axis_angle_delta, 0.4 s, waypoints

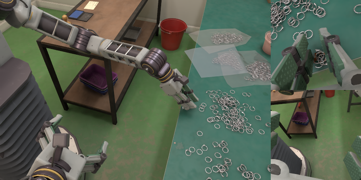R 532 -79 248, -18 86 -47, 91 -4 -42, 112. L 779 292 44, 70 -1 -72, -9 -99 -8, 22. Camera 743 -287 700, -21 64 -74, 95 32 0

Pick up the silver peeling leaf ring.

right position: 0.0 0.0 0.0; rotation: -0.03 -0.99 -0.11 0.1
left position: 0.8 -1.9 4.6; gripper: 1.7
